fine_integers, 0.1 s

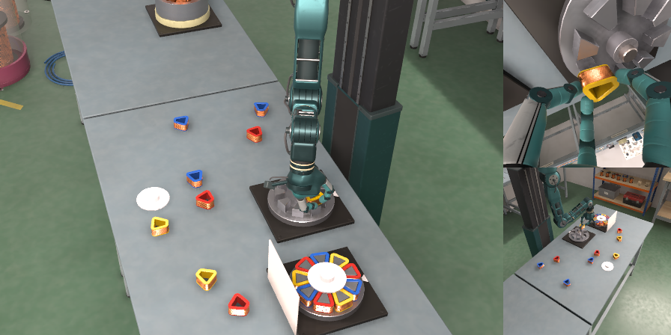R 181 252 93, -43 -13 -89, -75 -51 43, 36, tips 0 -14 153, 43 25 154, -13 7 153. Base. Camera 888 1298 1296, -33 -67 -66, -90 44 0
18075,25172,9302,24348,-13330,-4589,3594,0,-1431,15275,4328,2499,15376,-1258,726,15283,0,0,0

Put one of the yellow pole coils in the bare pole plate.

17864,25842,9053,24569,-12927,-4632,2087,0,-1069,15117,2887,1661,15223,-904,553,15111,-1,0,-3
